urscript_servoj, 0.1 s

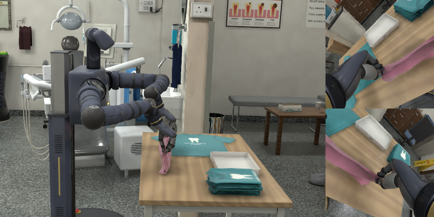R joints 53 81 -58 135 58 -71 53, 423 -295 120, -10 0 -100, 99 6 -10, 0, tips 17 41 125, 22 52 126, 7 49 126, -12 47 121, -28 49 109. L joints 89 7 -93 111 58 -93 101, 429 -78 133, -10 0 -99, -99 5 10, 0, tips 16 -41 125, 22 -52 126, 3 -46 124, -13 -47 122, -27 -49 109. Torso joints 555. Base. Camera 377 -2135 705, 1 98 -21, 100 -1 3
servoj([0.9253, 1.4076, -1.0069, 2.3480, 1.0192, -1.2341, 0.9248]) # right
rq_move(255) # right
set_thumb([0.017, 0.041, 0.125]) # right
set_index([0.022, 0.052, 0.126]) # right
set_middle([0.007, 0.049, 0.126]) # right
set_ring([-0.012, 0.047, 0.121]) # right
set_little([-0.028, 0.049, 0.109]) # right
servoj([1.5610, 0.1296, -1.6173, 1.9387, 1.0095, -1.6281, 1.7560]) # left
rq_move(255) # left
set_thumb([0.016, -0.041, 0.125]) # left
set_index([0.022, -0.052, 0.126]) # left
set_middle([0.003, -0.046, 0.124]) # left
set_ring([-0.013, -0.047, 0.122]) # left
set_little([-0.027, -0.049, 0.109]) # left
set_torso([0.555])
set_base([0.000, 0.000, 0.0000])

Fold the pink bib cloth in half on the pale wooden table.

servoj([0.9185, 1.3529, -1.0212, 2.2791, 1.0140, -1.2438, 0.8935]) # right
set_thumb([0.020, 0.077, 0.104]) # right
set_index([0.019, 0.030, 0.116]) # right
set_middle([0.005, 0.038, 0.120]) # right
set_little([-0.027, 0.049, 0.109]) # right
servoj([1.5128, 0.1368, -1.6128, 1.8759, 0.9925, -1.6023, 1.6904]) # left
set_thumb([0.020, -0.079, 0.104]) # left
set_index([0.019, -0.029, 0.116]) # left
set_middle([0.005, -0.039, 0.120]) # left
set_torso([0.559])
